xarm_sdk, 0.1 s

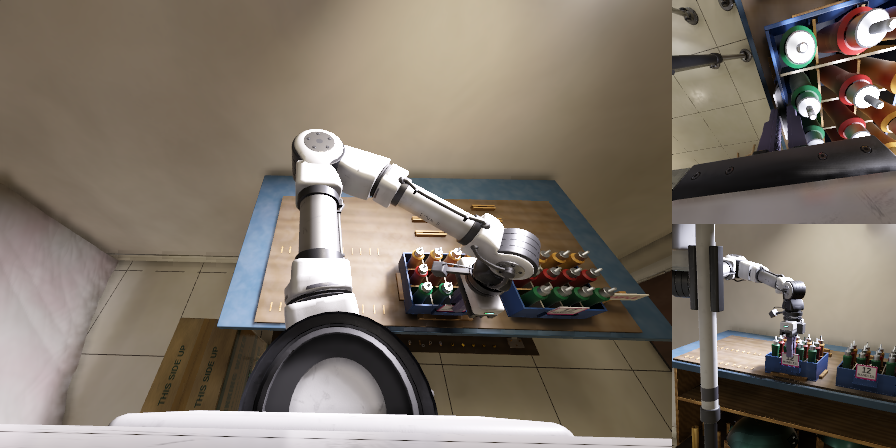R 437 -281 900, -2 -1 -100, 100 -1 -2, 10. Base. Camera 245 1 1452, 61 1 -79, 2 -100 0
arm.set_servo_cartesian([437.3, -281.3, 899.8, -178.8, 0.3, 89.5])
arm.set_gripper_position(78)
base.move(0.0, 0.0, 0.0)

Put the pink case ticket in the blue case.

arm.set_servo_cartesian([437.3, -281.4, 928.8, -178.8, 0.4, 89.5])
arm.set_gripper_position(82)
base.move(0.0, -0.2, 0.0)
